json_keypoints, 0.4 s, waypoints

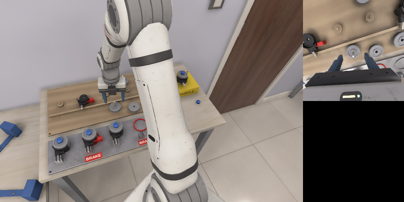R 509 -164 954, 0 0 -100, -65 -76 0, 68. Base. Camera 50 155 1594, 39 -52 -76, -74 -66 6
{"arm": {"points": [509.0, -163.8, 1074.3, 537.5, -130.5, 954.3, 480.1, -196.9, 954.3]}, "base": [0.0, 0.0, 0.000]}

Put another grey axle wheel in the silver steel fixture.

{"arm": {"points": [510.4, -163.0, 1029.4, 539.0, -129.6, 909.5, 481.6, -196.1, 909.4]}}
